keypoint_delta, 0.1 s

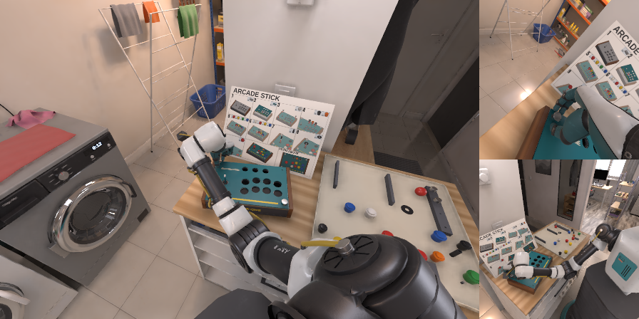R -72 534 555, 0 100 -1, 19 1 98, 24, tips 15 28 124, 24 66 125, 7 67 126, -9 41 58, -22 40 53. Base. Head -38 42. Camera 611, 1 69 73, 100 -2 0

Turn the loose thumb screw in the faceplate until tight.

R501500500521500499477500505t500498501i500501500m500501500r499500503l500500503 B500500500
